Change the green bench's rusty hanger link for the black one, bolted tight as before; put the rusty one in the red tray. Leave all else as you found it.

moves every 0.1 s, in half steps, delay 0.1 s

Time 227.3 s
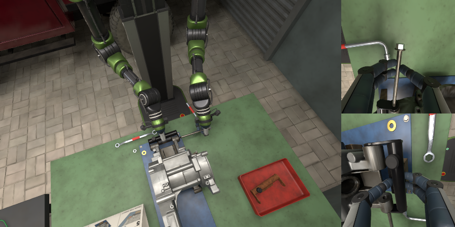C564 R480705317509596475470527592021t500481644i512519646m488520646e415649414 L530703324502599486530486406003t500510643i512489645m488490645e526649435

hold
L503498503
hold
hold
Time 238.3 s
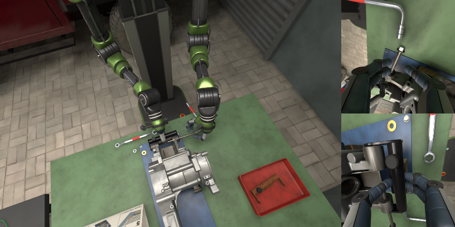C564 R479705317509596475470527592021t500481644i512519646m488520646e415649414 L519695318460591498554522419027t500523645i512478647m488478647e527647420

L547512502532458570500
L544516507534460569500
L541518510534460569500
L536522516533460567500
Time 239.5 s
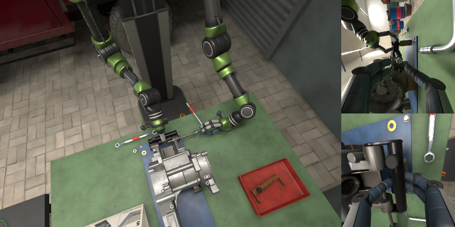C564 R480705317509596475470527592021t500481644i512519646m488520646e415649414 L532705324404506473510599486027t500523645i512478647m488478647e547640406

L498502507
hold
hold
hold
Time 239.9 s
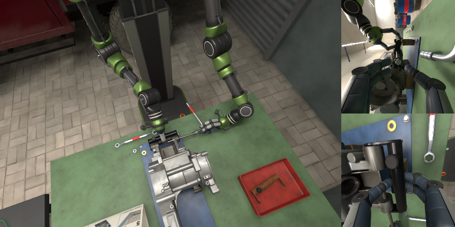C564 R479705317509596475470527592021t500481644i512519646m488520646e415649414 L532706325405500468504599491027t500523645i512478647m488478647e547640406

hold
L497498503
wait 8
L489498499501500502500
L480500496503500503500
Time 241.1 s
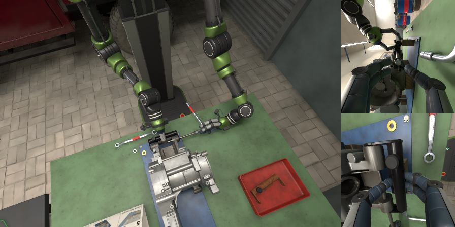C564 R479705317509596475470527592021t500481644i512519646m488520646e415649414 L532706325405501468504599491027t500523645i512478647m488478647e547640407

L470500492505500503500
L468500491507500502500
L470500492
L477500494504500501500
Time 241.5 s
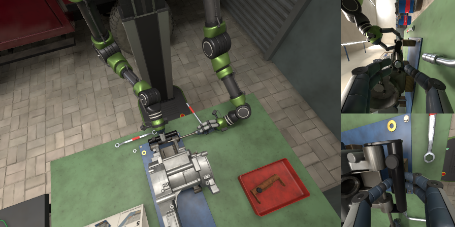C564 R479705317509596475470527592021t500481644i512519646m488520646e415649414 L528706324405500468502600493027t500523645i512478647m488478647e546640406

L487500498503500501500
hold
hold
Lt500497500i500504500m500504500
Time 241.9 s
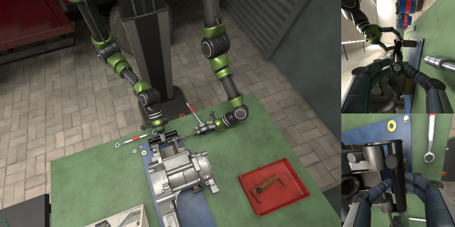C564 R479705317509596475470527592021t500481644i512519646m488520646e415649414 L525706323405500468501600495027t500523645i512478647m488478647e545640405

Lt500497499i500502499m500503499
Lt500498500i500503500m500503500
Lt500497499i500502499m500503499
Lt500493498i500506499m500506499
Lt500499500i500501500m500501500
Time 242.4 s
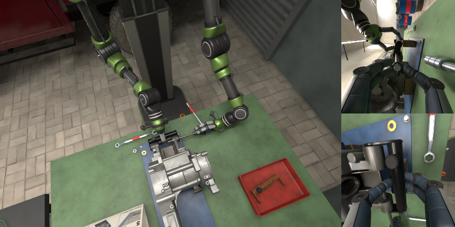C564 R479705317509596475470527592021t500481644i512519646m488520646e415649414 L525706323405500468501600495021t500520645i512481646m488482646e545640405

Lt500497499i500503499m500503499
Lt500503502i500498501m500499501
Lt500498500i500502500m500502500
Lt500500501i500501501m500500501
Lt500497499i500502499m500502499
Lt500501501i500500501m500499501
Lt500498500i500502500m500502500
Lt500499501i500501501
Lt500497499i500502499
Lt500493497i500506498m500506498
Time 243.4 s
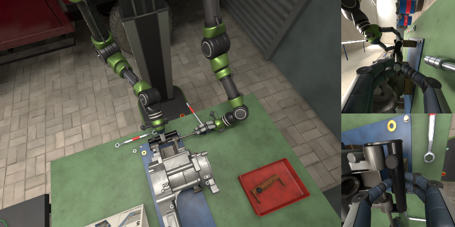C564 R479705317509596475470527592021t500481644i512519646m488520646e415649414 L525706323405500468501600495011t500515645i512486646m488487646e545640405

Lt500499500i500501500m500501500
Lt500496499i500503499m500503499
Lt500492497i500506498m500506498
Rt500527486m500478491 Lt500490496i500508497m500508497
Li500508497m500508497
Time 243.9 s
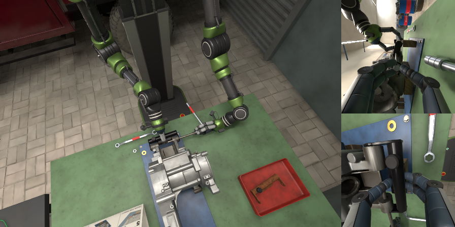C564 R479705317509596475470527592021t500481644i512519646m488520646e415649414 L525707323405500468501600495006t500511644i512488646m488489646e545640405

hold
Lt500491496
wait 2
L496496501
L492494500
L484494496
L475494495
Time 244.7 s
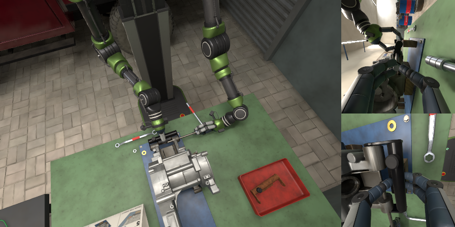C564 R480705317509596475470527592021t500481644i512519646m488519646e415649414 L525706323405499468501600495004t500510643i512488646m488489646e545640405

L470494492
L466496492
L468496491
L470498492
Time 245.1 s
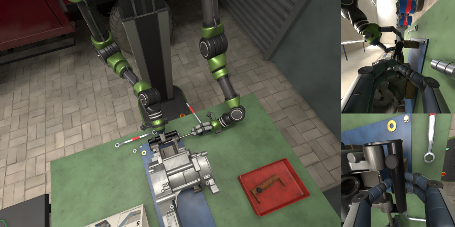C564 R479705317509596475470527592021t500481644i512519646m488519646e415649414 L520706321405500468501600495004t500510643i512488646m488489646e543640406

L477498494
L482498497
L487498498
L485498498
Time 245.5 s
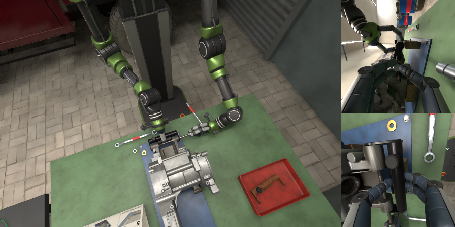C564 R480705317509596475470527592021t500481644i512519646m488519646e415649414 L517705320405499468501600495004t500510643i512489645m488489645e541641406

L482498497
L480500498
L478500496
L475500495
hold
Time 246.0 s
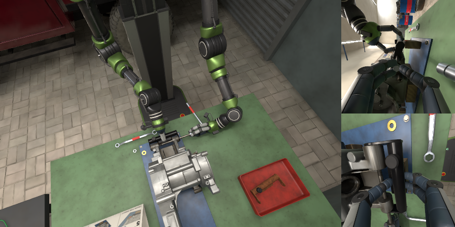C564 R480705317509596475470527592021t500481644i512519646m488519646e415649414 L517705320405499468501600495004t500510643i512489645m488489645e541641406

hold
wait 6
L483500499
L490500501
L494500502
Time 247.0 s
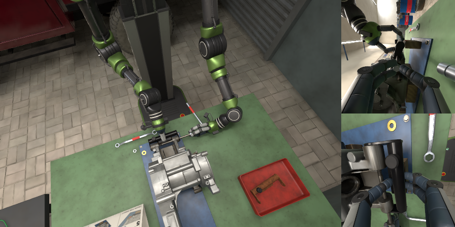C564 R480705317509596475470527592021t500481644i512519646m488519646e415649414 L517705320405499468500600495004t500510643i512489644m488490644e541641405

L497500503
L499498503
L499498503
L499498503
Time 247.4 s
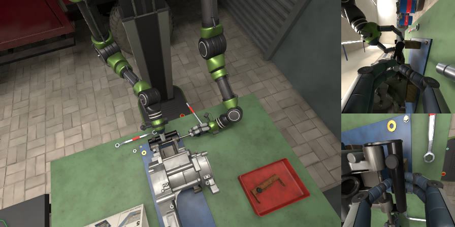C564 R479705317509596475470527592021t500481644i512519646m488519646e415649414 L517705320405499468501600495004t500510643i512489645m488489645e541641405

hold
hold
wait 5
L501500504
L503500503
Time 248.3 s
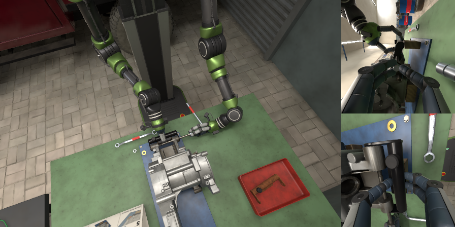C564 R479705317509596475470527592021t500481644i512519646m488519646e415649414 L518705320405500468501600495004t500510643i512489645m488489645e541641406

L503502503
hold
L498500501
hold
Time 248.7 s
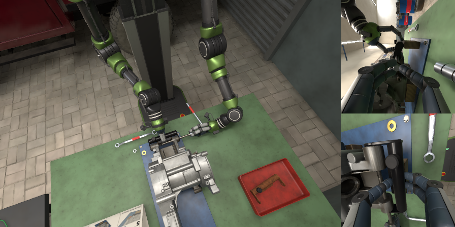C564 R479705317509596475470527592021t500481644i512519646m488519646e415649414 L518706320405499468501600495004t500510643i512489645m488489646e542641405

L494498500
L492498500
L489498499
L489500499
hold
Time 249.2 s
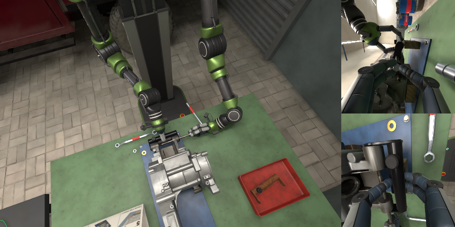C564 R479705317509596475470527592021t500481644i512519646m488519646e415649414 L517706320405499468501600495004t500510643i512489645m488489646e541641405

hold
hold
hold
L492498500
L487498498
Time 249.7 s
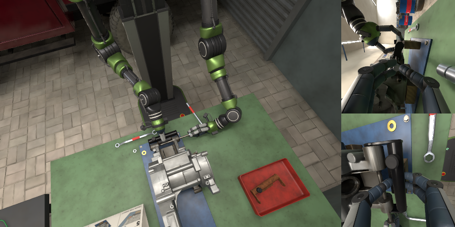C564 R479705317509596475470527592021t500481644i512519646m488519646e415649414 L516706320405499468501600495004t500510643i512489645m488489646e541640405

L480498496
L477498494
L475498495
L475498495
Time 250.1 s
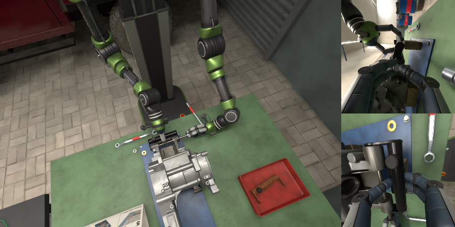C564 R479705317509596475470527592021t500481644i512519646m488519646e415649414 L513706319405499468501600495004t500510643i512489645m488489646e540641405

L478498496
L480498496
L484498496
L487498498
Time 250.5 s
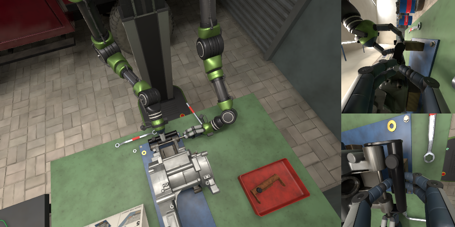C564 R479705317509596475470527592021t500481644i512519646m488519646e415649414 L510706318405499468501600495004t500510643i512489645m488489646e539641405

L489498499
L492498500
L492498500
L494498500
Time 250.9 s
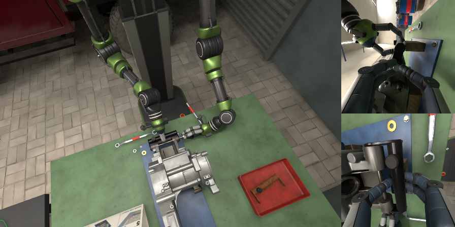C564 R479705317509596475470527592021t500481644i512519646m488519646e415649414 L508706317405499468501600495004t500510643i512489645m488489646e538641405

L492498500
L494500500
L494500500
hold
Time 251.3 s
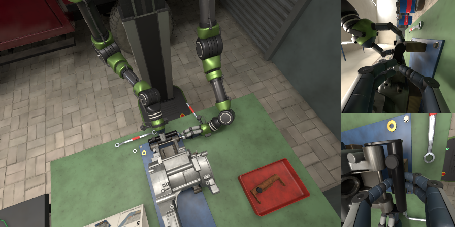C564 R479705317509596475470527592021t500481644i512519646m488519646e415649414 L507706317405499468501600495004t500510643i512489645m488489646e538641404

hold
L499498503
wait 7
L496498501488500495500
L494498500476500491500
L489498499467500487500
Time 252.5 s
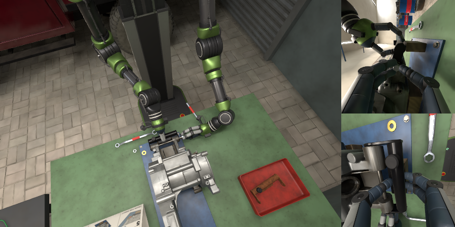C564 R479705317509596475470527592021t500481644i512519646m488519646e415649414 L507706317405499468501600494004t500510643i512489645m488489646e538641405

L489498499465500488500
L489498499463500488500
L491498499463500488500
L494498500463500488500
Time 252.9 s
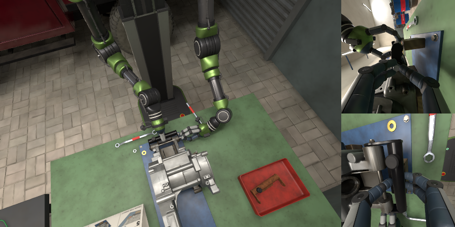C564 R479705317509596475470527592021t500481644i512519646m488519646e415649414 L505706316405500468508596475004t500510643i512489645m488489646e536643408

L494498500465500488500
L496498501474498491500
L496498501
hold
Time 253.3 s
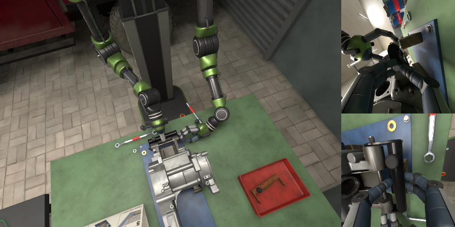C564 R479705317509596475470527592021t500481644i512519646m488519646e415649414 L504706316405499469514589456004t500510643i512489645m488489645e535644411

hold
hold
R501498502t500515494i500490497m500489496
Rt500499500i500499500m500499500
Rt500498500i500501500m500501500
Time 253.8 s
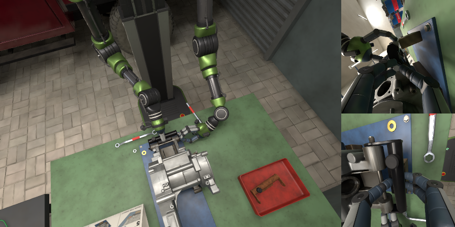C564 R479706317509596475470527592021t500481644i512519646m488520646e415649414 L504706316405499468515588454004t500510643i512489645m488489645e535644412

Rt500498500i500502500m500501500
hold
hold
Rt500498500i500501499m500501499
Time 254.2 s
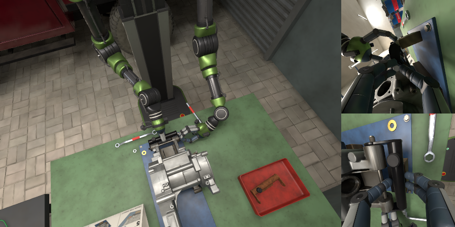C564 R480705317509596475470527592026t500479644i512522647m488522647e415649414 L504706316405499468515588454004t500510643i512489645m488489645e535644412

hold
Rt500497500i500501500
Rm500501500
R497492503t500496500
R496478508t500496501
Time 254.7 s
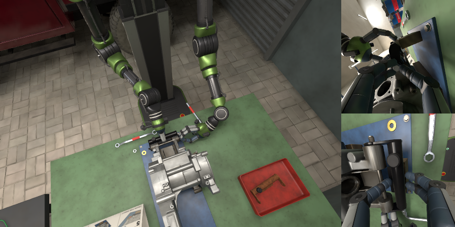C564 R480705317509596475470527592028t500478644i512523646m488523646e415649414 L504706316405499468515588454004t500510643i512489645m488489645e535644412

R495454512
R493430517t500499501i500501500
R477428513507504502500m500501500 L496498501
R449446505518512505500t500500501
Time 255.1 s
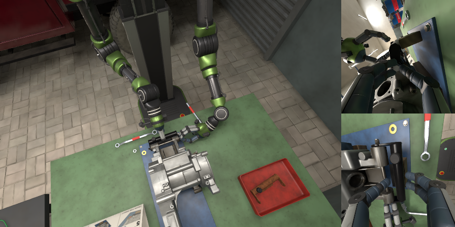C564 R479698319509596475470527592032t500475645i512524646m488523646e413648415 L504706316405499468515588454004t500510643i512489645m488489645e535644412

R425474496530518508500i500501500
R415492489534520508500t500499500
R421500489534520508500t500499500m500501501
R432504492528516508500
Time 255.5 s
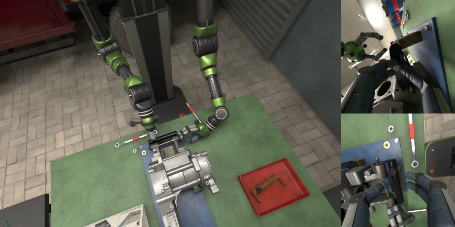C564 R467693318504599489478511597033t500475645i512525646m488524646e415649415 L504706316405499468515588454004t500510643i512489645m488489645e535644412

R452502494521512506500
R472500498
hold
hold
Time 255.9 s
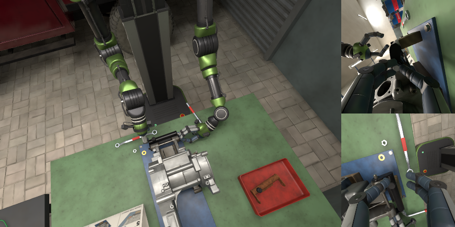C564 R460694317501600501485499599034t500474645i512525646m488525647e419649412 L504706316405499468515588454004t500510643i512489645m488489645e535644412

hold
hold
hold
hold
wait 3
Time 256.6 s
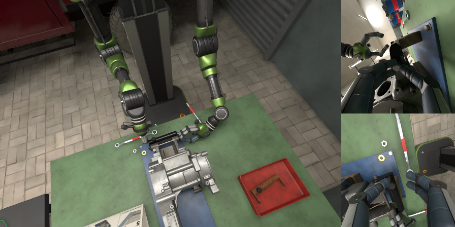C564 R460694317500600501485499599034t500474645i512525646m488525647e419649411 L504706316405499468515588454004t500510643i512489645m488489645e535644412

hold
hold
L499498504 B501499500
L503500510 B503497500
L507500515 B505494500
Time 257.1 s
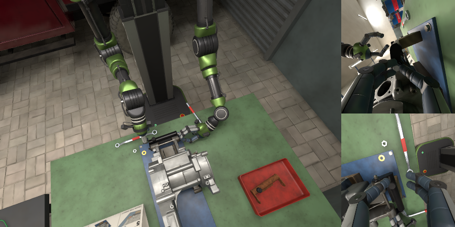C564 R460693317500600501485499599034t500474645i512525646m488525647e419649411 L505705316405499468515588454004t500510643i512489645m488489645e534644412

L510500518 B506492500
L513498521 B506490500
R496500501 L514498525 B507489499
L517498528 B509488499
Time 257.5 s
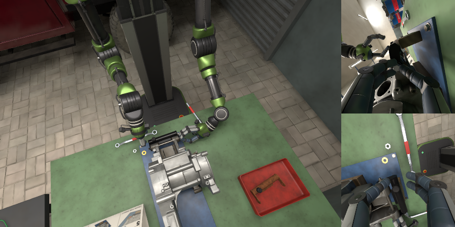C564 R457694314500600501485499599034t500474645i512525646m488525647e417649408 L505706315405499468514588454004t500510643i512489645m488489645e532645411

L518498530 B510488499
L518500530 B509487500
L518498530 B509487500
L518498530 B509487499
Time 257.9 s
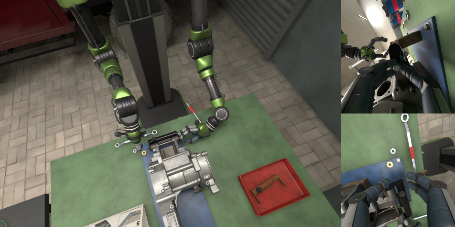C564 R453694309500600501485499599034t500474645i512525646m488525647e413649403 L505706315405499468514588454004t500510643i512489645m488489645e529646410

L518498530 B509487499
L517498528 B509488499
L512498526 B508489500
L511498522 B507491500
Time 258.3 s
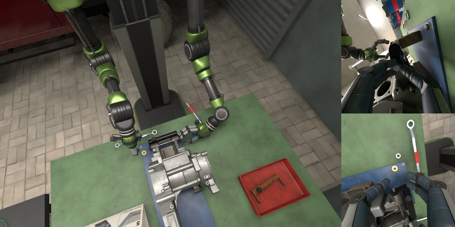C564 R449694304500600501485499599034t500474645i512525646m488525647e409649398 L505706315405499468514588454004t500510644i512489645m488489645e525647409

L507498517 B505493500
L504498513 B504495500
L503500510 B502496500
hold
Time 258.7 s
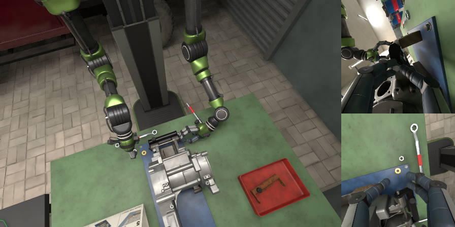C564 R447694301500600501485499599034t500474645i512525646m488525647e407649395 L505706315405499468514588454004t500510644i512489645m488489645e522647409

hold
hold
hold
L499498503500500500500
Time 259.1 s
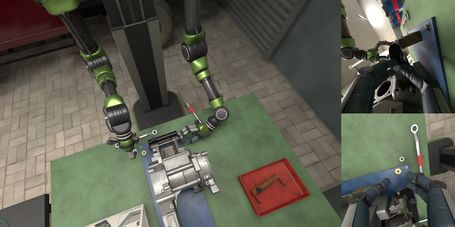C564 R447694301500600501485499599034t500474645i512525646m488525647e406649395 L504706315405499468514588454004t500510644i512489645m488489645e522647408

hold
hold
hold
hold
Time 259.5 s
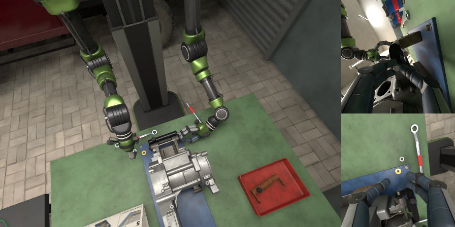C564 R447694300500600501485499599034t500474645i512525646m488525647e406649395 L504706316405499468514588454004t500510643i512489645m488489645e522648409

hold
Rt500494502i500506502m500506502
Rt500479505i500521505m500521504
Rt500463503i500535503m500532503 L500500500
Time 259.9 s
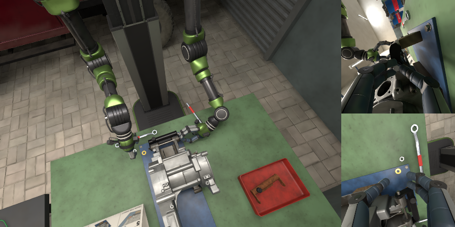C564 R447694301500600501485499599040t500471647i512528648m488528648e406649395 L505706316405499468514588454004t500510643i512489645m488489645e522648409

Rt500462499i500536499m500541498
Rt500472496i500530496m500531496
Rt500484496i500518496
L499498503
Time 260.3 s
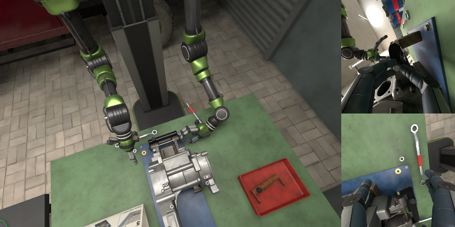C564 R447694301500600501485499599123t500430647i512569648m488571648e406649395 L505706315405499468514588454004t500510643i512489645m488489645e522647408

hold
Rm500500499
hold
hold
R499534504t500508500i500493500m500493500
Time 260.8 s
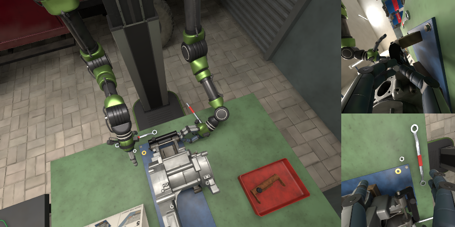C564 R447694301500600501485499599126t500425646i512574647m488573647e406649395 L505706316405499468514588454004t500510643i512489645m488489645e522647408

R502572506499500503500t500512500i500488500m500488500
R507610508i500489500m500488500
R513620509496498501500t500510499i500490499m500489499
R524606503497500499500t500510499i500489499m500489499
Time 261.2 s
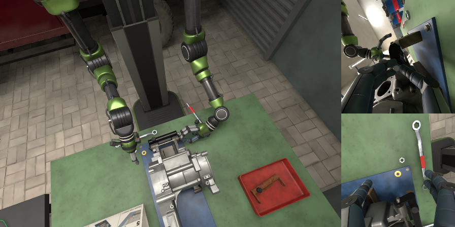C564 R447703301499600501485499599110t500436646i512563647m488562647e406649395 L505706316405499468514588454004t500510643i512489645m488489645e522647408

R532580501t500511500i500489500m500488500
R527544498t500511500i500488500m500487499
R515520500t500512498i500487496m500487494
Rt500511494i500488492m500487489
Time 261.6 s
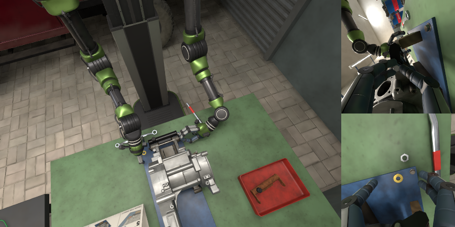C564 R452718301500600500485500599084t500448646i512550647m488548646e407649393 L505706316405499468514588454004t500510643i512489645m488489645e522647408

Rt500512488i500487485m500487486
Rt500512486i500489488m500489490
Rt500511490i500490493m500490495
Rt500510494i500497497m500498498
